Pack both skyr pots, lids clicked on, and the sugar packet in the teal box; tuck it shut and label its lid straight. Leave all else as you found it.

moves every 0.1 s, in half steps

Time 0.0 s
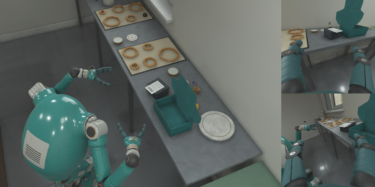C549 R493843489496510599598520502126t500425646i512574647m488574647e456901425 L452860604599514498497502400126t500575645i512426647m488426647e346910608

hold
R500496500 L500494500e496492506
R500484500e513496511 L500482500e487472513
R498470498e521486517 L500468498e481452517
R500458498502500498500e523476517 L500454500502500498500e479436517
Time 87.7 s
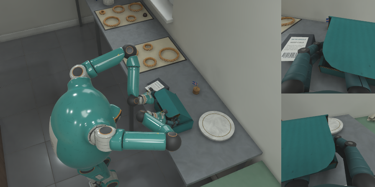C549 R561855509591538517518502402000t500491644i512506646m488506645e543806439 L540857558577539550554499416000t500508645i512491646m488490647e488786585

L498500498498500506500t500503500i500497500m500497500
L486502493496500508500t500504500i500497500m500497500
L465506486493500512500t500510500i500491500m500492499
L448508489489500515500t500518500i500480500m500483499
L440510499487496517500t500523500i500471499m500477499
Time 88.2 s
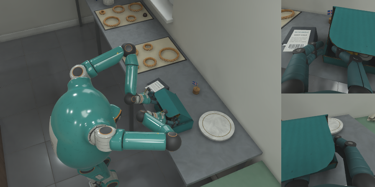C549 R561855509591538517518502402000t500491644i512506646m488506645e543806439 L533858556573549547554500416020t500518645i512481646m488481647e487785588

L442510533485490521500t500518500i500481500m500483500
L450510573483482525500i500493500m500491500e444480579
L459508600479478525500e421474596
L462504604479476525500e409474595
L484476581477470525500e418468566
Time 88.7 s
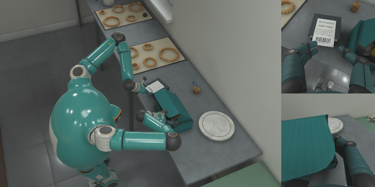C549 R561855509591538517518501402000t500491644i512506646m488506645e543806439 L518861577550573547569499428054t500536645i512464646m488465647e471781608

Ri500486493m500492497 L518432545475464521500i500501500e445452525
L545400512475460517500e474446493
L556388495475458515500e499454474
L561380487473454515500e514458461
L561386483471452516500
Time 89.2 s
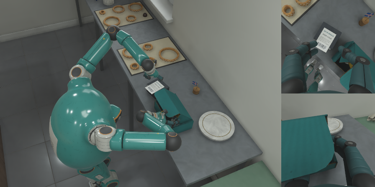C549 R561855509591538517518501402000t500491644i512506646m488506646e543806439 L530833578520589541592497461054t500536645i512465646m488465647e465768607

L560410459469448516500
L558450427465440518500
L555488403463436520500
L548516390463438520500
L540532392467444518500
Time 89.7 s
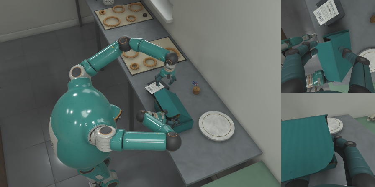C549 R561855509591538517518501402000t500491644i512505646m488506646e543806440 L543826554488599511599510514054t500536645i512465646m488465647e483772585

L535534402471448514500
L530532417477460511500
L523534439486476505500
L516536457492488502500
L514534469
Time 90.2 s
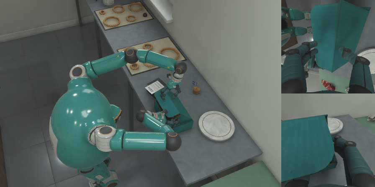C549 R561855509591538517518501402000t500491644i512506646m488506646e543806439 L549835536481598492591521537054t500536645i512465646m488465647e492782571

L509528478
L505514490500500500500
hold
L502500502
hold
hold
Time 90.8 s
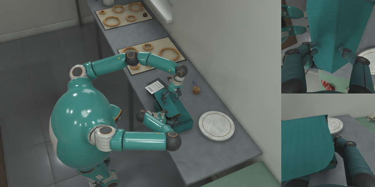C549 R561855509591538517518501402000t500491644i512506646m488506646e543806439 L550838534481598492591521537054t500536645i512465646m488465647e493785568

R500502500498500502500t500506497i500493497m500496498e500490502 L498502500502500496500
R500502500498500504500t500501500i500499500m500499500e500482504 L494504498505500490500
R498500502498500506500t500499500i500501500m500501500e500478506 L492504498505500488500
R494502500496500506500t500497500i500503500m500503500e500478506 L492506498505500488500
R480504491495498510500t500496500i500503500m500504500e498474506 L492506498505500488500
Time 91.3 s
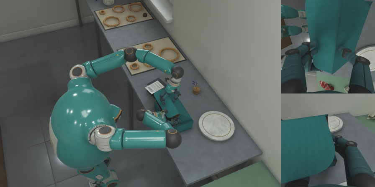C549 R560856508589542516518500402003t500489645i512509647m488509646e543802441 L549839533490599496592511537055t500537645i512465646m488465647e491781573

R463506482497500514500t500491500i500510499m500509499e498466506 L492504498505500488500
R454508469497502518500t500487500i500518499m500516499e496458502 L490506497505500490500
R458508456497506522500t500490501i500514500m500516500e493460482 L492504498502500492500
R490510431497512528500i500508501m500509501e488468433 L494504498
R523510409496520532500m500502501e480470389 L498504498500500500500t500498500
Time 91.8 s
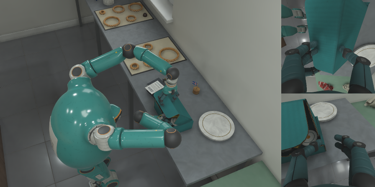C549 R552859496579560510512501401032t500476645i512524647m488526646e541792435 L548840533497600498593503537056t500538646i512465646m488465647e489778577

R541508398496522532500t500499500 L500502498t500497500
R547502404498520532500t500499500
R567482445501508528500m500499500 L498500500500500500500t500497500
R588460495503496524500
R600444531505486518500
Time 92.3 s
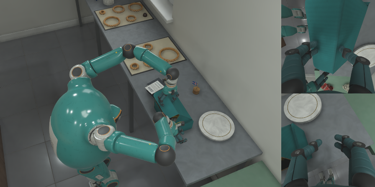C549 R570854481562579505504503400032t500475646i512524647m488524647e531785409 L548840533497600499593503537055t500537646i512465646m488465647e489778577

R600438547507480516500
R597438551507480514500 Lt500497500
R595440555507478512500
R586456569509474517500
R572476584511470519500
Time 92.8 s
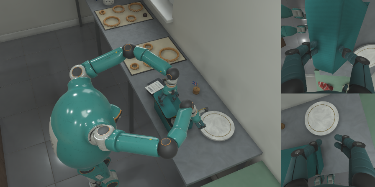C549 R595840498546586523524513404032t500475646i512524647m488524647e534783416 L548840533497600499593503537054t500536646i512465646m488465647e489778577

R537512598513466521500e532524574
R502542604515462523500
R482558605515462523500
R476562605515464523500 Lt500497499
R475564603513466521500
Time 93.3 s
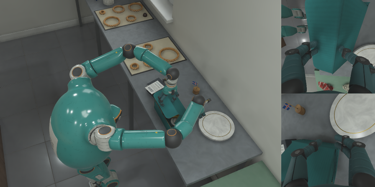C549 R594852527516588545550532419032t500475646i512524647m488524647e542794437 L548840533497600499593503537054t500536645i512465646m488465647e489779577

R475562597511470519500
R474560583509478515500
R475556565506488508500 Lt500498500
R475552551502494502500
R476548543
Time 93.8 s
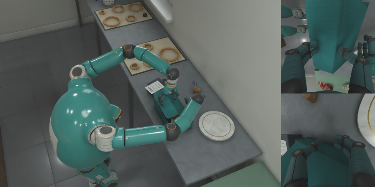C549 R587867546501586551557541429032t500475646i512524647m488524647e543808455 L548840533497600499593503537054t500536645i512465646m488465647e489779577

R479536527
R479522513 Lt500498500
R480512499 Lt500499500
R480508493
R488504493
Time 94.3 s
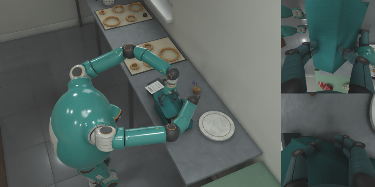C549 R581872548502586551557541429032t500475646i512524647m488524647e543810455 L548840533497600499593503537054t500536645i512465646m488465647e489779577

hold
hold
L500508500507500486500e490482507
L498516498511500473500
R498500500 L502522500514500469500
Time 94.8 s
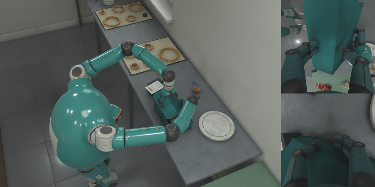C549 R581872548501586551557541429032t500475646i512524647m488524647e543810455 L548842533510599504592489537053t500535645i512465646m488465646e487775579

L510530505511500473500t500501500
L520534507507500482500
L524538509m500501500
L518542507500500494500
L510544505503500490500i500502501
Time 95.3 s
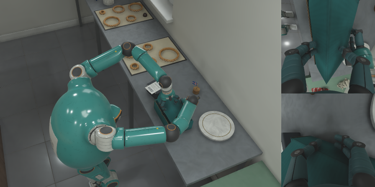C549 R581872548501586551557541429032t500475646i512524647m488524647e543810455 L552851534522597509590476536055t500536645i512464646m488464647e487777580

L502540500507500482500m500502500
L492532498509498478500
L480518493502500492500
L474506491495500512500t500497500
L478504491491500526500t500491499i500504499m500503500
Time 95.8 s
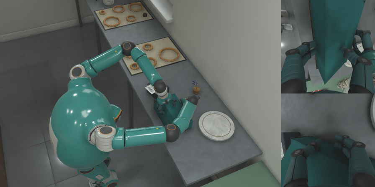C549 R581872548501586551557541429032t500475645i512524647m488524647e543810455 L549857533526596510589472536059t500541646i512464647m488464647e487777581

L482506493488500531500t500488499i500503499m500504500
L484510493486500535500t500490499
L488512495486500535500t500493499
L492514496486500535500t500493499i500504499m500504499
L494516498486502533500t500493499i500505499m500504499
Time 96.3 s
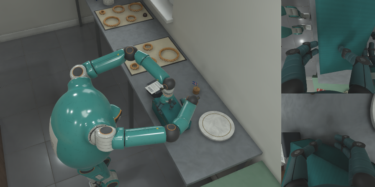C549 R581872548501586551557541429032t500475645i512524647m488524647e543810455 L545859532497600499593504538049t500534645i512467646m488468646e490785580

L494524496489502525500t500493499
L494530498491500518500t500498500i500500501m500500501
L494522498495500510500t500506501i500495501m500495501
Lt500508502
Lt500508501
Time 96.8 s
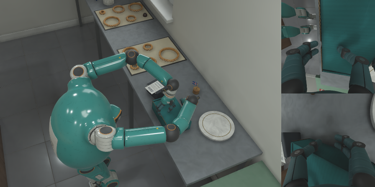C549 R581872548502586551557541429032t500475645i512524647m488524647e543810455 L544863531487599494592514537049t500532645i512466646m488466647e492791578

Lt500508501
R504498500 L502502500t500508501
R512482501 L500486500t500508501
R518462497 L494468498t500508501
R519444483 L488450501t500502500
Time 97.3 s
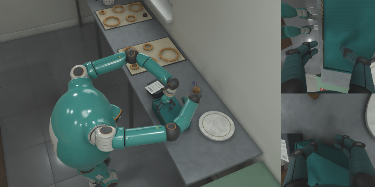C549 R584866547501586551558541429032t500475645i512524647m488524647e543809455 L543859531486599494592515537058t500541646i512465646m488465647e492790578

R516432465 L480444507t500497500
R509424444 L467442522500500502500t500496500
R502426428e498452430 L456444538e465454546
R490432419e494452416 L452446545t500498500
R480442419500500502500e488462415 L454450544
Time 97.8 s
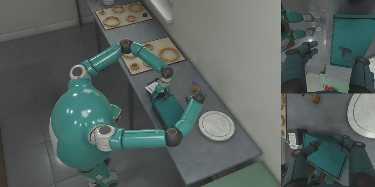C549 R584847530502586551557541429032t500475645i512524647m488524647e543797440 L533844539486599494592515537055t500537646i512465646m488465647e484778588

R482462431 L464464536
R489468451 L477470525
R493488476 L487488511
R498496492 L496496504
hold
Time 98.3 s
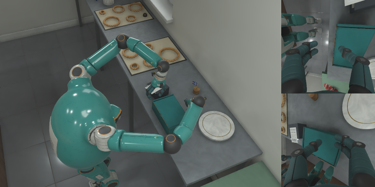C549 R581842521501586551557541429032t500475645i512524647m488524647e540793428 L528839544485599494592516537054t500536646i512465646m488465647e479775594

hold
Rt500496500i500504500m500504500 L508498506500516494500t500504500i500496500m500496500
Rt500491500i500509500m500509500 L517496513499534488500t500512500i500487500m500487500
L525494519497552484500t500520500i500480500m500480500
L533492524497566480500t500526500i500476500m500475500
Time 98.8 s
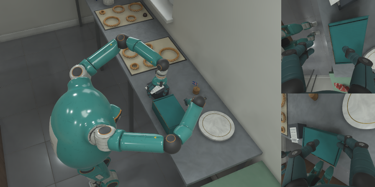C549 R581842521501586551557541429047t500467646i512532647m488532647e540793428 L533837547493600496599507508084t500551646i512450647m488450647e478775596

L535490528499572478500t500518500i500480500m500480500
L535488528499574478500t500512499m500488499
L535486528501576478500
L535486528501578478500
L533486528503578480500t500501500e489506517
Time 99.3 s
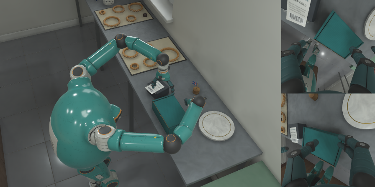C549 R581842521501586551557541429050t500466646i512533647m488533647e540793428 L542834554510599495581489442115t500567646i512435647m488434647e476779600

L528488530505576482500
L528488530505576482500
L526490531505576482500t500499500
L522492533505576484500
R496502504500498498500 L520494533505574484500
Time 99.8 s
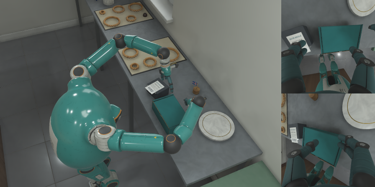C549 R581842521501586551557541429050t500466646i512533647m488533647e540793428 L549831562519598489522485404115t500566646i512434647m488434647e474782605

R481504513497492488500 L518496533505572484500
R463506526491486476500 L516498533503572484500
R444508541488480463500 L512502533501572484500
R431512552484474453500 L508506534501570484500
R425514556483470449500 L506508534499568482500
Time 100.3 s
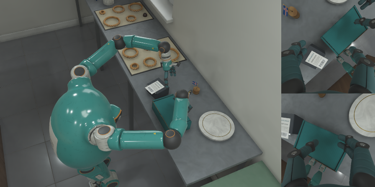C549 R570844529517588544575518436050t500466646i512533647m488533647e540789432 L553831570522595479463488408115t500566646i512434647m488434647e472789610

R423514556483470449500 L506510534497568480500e489524517
R425514554485472451500 L504514534497568480500
R425512556485470449500 L500514534495566478500
R425514554483470449500 L496520532491564476500
R425514556483472449500e486484603 L496520532489562473500
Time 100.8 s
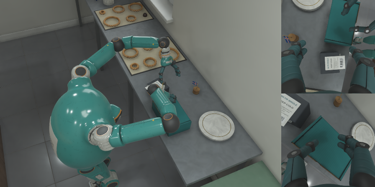C549 R548848545548578539586465463050t500466646i512533647m488533647e539783451 L553835579521589458412498453115t500566646i512434647m488434647e469797615

R425514556483472449500e478484611 L494522530490558471500
R425514554485470449500e468490614 L493522528490552471500
R425514552485470451500 L493516522491540477500
R423516554483470451500 L495510514493528484500
R425516554483472449500 L496508508495518488500
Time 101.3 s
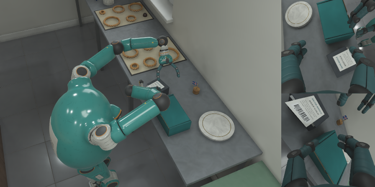C549 R528852560569557545566425494050t500466646i512533647m488533647e530781481 L552839585519580444402515488115t500566646i512434647m488434647e467806617

R425516552483472449500 L496508508497512490500e496520504
R427516552485472451500 L498504506498506494500e500516500
R431516548484472453500
R446514539488478463500
R463510526491484476500
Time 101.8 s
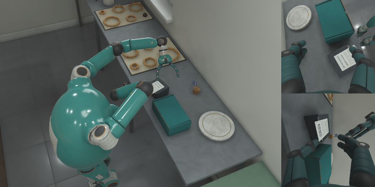C549 R511855573576533556530406516050t500466646i512533647m488533647e510784507 L551840585520579442402519492115t500566646i512434647m488434647e466809618

R479504515495492486500
R492502506
hold
R500500500500498500500
hold
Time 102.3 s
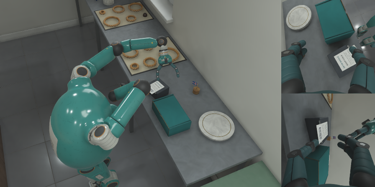C549 R510856575576531557525405519050t500466646i512533647m488533647e507785510 L551840585520579442402519492115t500566646i512434647m488434647e466809618

R500500500500500500500
R500502500t500504500i500495500m500496500
R504518504502500498500t500505500i500494500m500495500
R510536509504500496500t500505500m500495500
R511548511504500494500t500505500i500494500m500495500
R513548511504500494500t500505500i500494500m500495500
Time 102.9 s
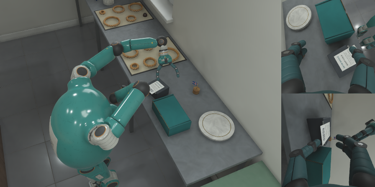C549 R511862576577528558522404516039t500471646i512527647m488528647e505791512 L551840585520579442402519492115t500566646i512434647m488434647e466809618

R515540511504500496500t500505500i500494500m500495500
R515528513502500496500t500505500i500494500m500495500
R517516515t500505500i500494500m500495500
R519508515t500505500i500494500m500495500
R523504515t500505500i500494500m500495500
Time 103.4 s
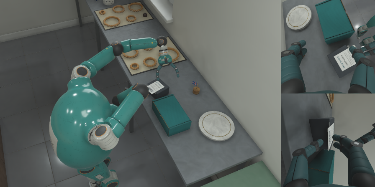C549 R516869580578524558519403515023t500479646i512518647m488521647e505797514 L551840585520579442402519492115t500566646i512434647m488434647e466809618

R519502513t500505500i500494500m500495500
R512500509t500505500i500494500m500495500
Rt500505500i500494499m500495500
Rt500505500i500493499m500495500
Rt500505500i500494500m500495500
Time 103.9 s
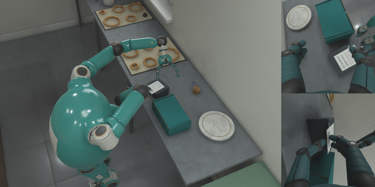C549 R519869582578524558519403515008t500487646i512510647m488514647e505797513 L551840585520579442402519492115t500566646i512434647m488434647e466809618

Rt500505500i500495500m500494500
Rt500505500i500496500m500494500
Rt500505500i500499500m500494500
Rt500502499i500497499m500499499
Rt500504497i500494497m500498498
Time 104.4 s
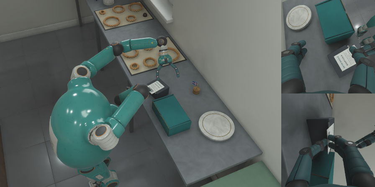C549 R518869582578524558519403515000t500491646i512507647m488507647e505797513 L551840585520579442402519492115t500566646i512434647m488434647e466809618

Rt500507496i500492496m500496497
R500496500t500508496i500492496m500495498
R496490498
R492478494i500492497
R485468489
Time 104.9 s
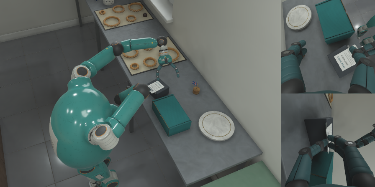C549 R518867581578524558519403515000t500493645i512505646m488506646e505795513 L552840586520579442402518492115t500566646i512434647m488434647e466809618

R483456485
R485450487
R485444489t500505498i500494498
R485440489t500504499i500495498m500498499
R487446489
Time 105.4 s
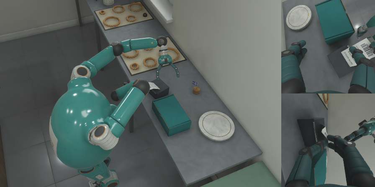C549 R514854578577525558520403515000t500492645i512505647m488506646e505784510 L551840585520579442402519492115t500566646i512434647m488434647e466809618

R490458491
R496478496m500497499
hold
hold
hold
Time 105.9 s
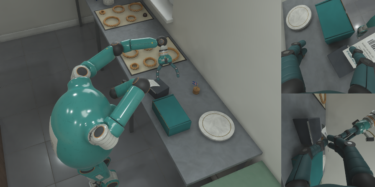C549 R512847577578524558519403515000t500492645i512505647m488506646e506779508 L551840585520579442402518492115t500566646i512434647m488434647e466809618

R478492497494500506500 L498502494
R456482492483498511500 L495504488
R437468481473498517500 L491506481
R428458468467500522500 L491508477
R443448447467506526500 L489510473
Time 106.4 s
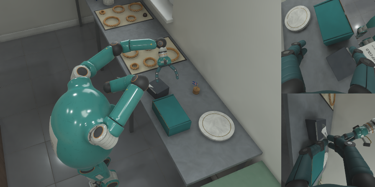C549 R500841573573543553530410531000t500492645i512505647m488506646e504771506 L550842582520579442402519492115t500566646i512434647m488434647e465810619

R474442429471510526500t500506497m500496498 L490510471
R518450421481516521500t500507497i500494497m500495498 L488512467
R558464421493518512500 L486514461
R584484428504518502500 L482516459
R593500437508516494500t500504498i500495498m500497499 L482516459
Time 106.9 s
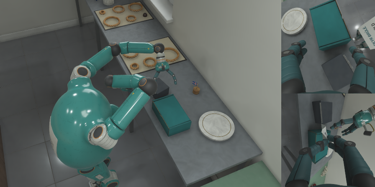C549 R506831553571560538548420537000t500493645i512505647m488506646e515761488 L546845572520579442402519492115t500566646i512434647m488434647e462812621

R597514445511514491500 L484514461
R599522451513512487500 L486514465
R601528455513510485500 L488512467
R600532459513508483500 L490512471
R594534465515508483500 L489510475
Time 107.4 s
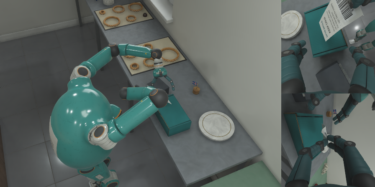C549 R533836539581546536541411523000t500492645i512505647m488506646e527767474 L542849563520579442402519492115t500566646i512434647m488434647e461814621

R584536470513506483500 L491508479
R563528479511504487500 L495504488
R541518486506504492500 L496502492
R522508493504502496500 L496502494
R510504499 L498502496
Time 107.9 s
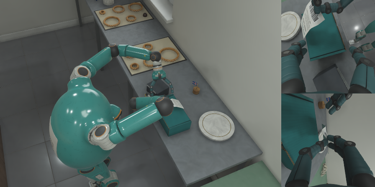C549 R548842534586535536532406513000t500492645i512505647m488506646e533774468 L541850559520579442402519492115t500566646i512434647m488434647e460815621

R502502500500500498500
hold
hold
hold
R494518496500500502500 L505506484
